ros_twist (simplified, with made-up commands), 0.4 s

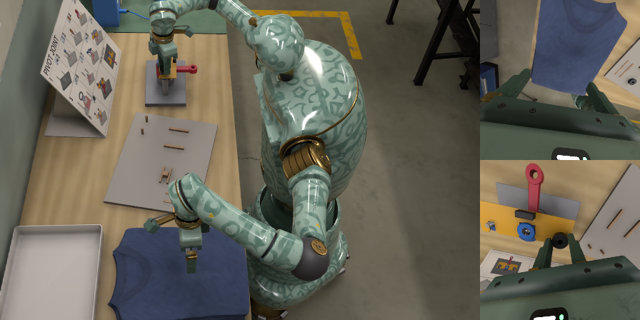R 450 -314 941, 0 -1 -100, -36 93 0, 30. L 438 415 1025, 0 0 -100, 0 -100 0, 110. Base. Camera 500 1082 2164, -15 -62 -77, -99 15 7

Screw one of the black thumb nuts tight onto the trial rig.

right_twist: {linear: {x: 0.000, y: 0.004, z: -0.003}, angular: {x: 0.00, y: -0.02, z: 1.29}}
right_gripper: {position: 0.045}
left_twist: {linear: {x: 0.000, y: 0.000, z: 0.000}, angular: {x: 0.00, y: 0.00, z: 0.00}}
left_gripper: {position: 0.110}
cmd_vel: {linear: {x: 0.000, y: 0.000}, angular: {z: 0.000}}
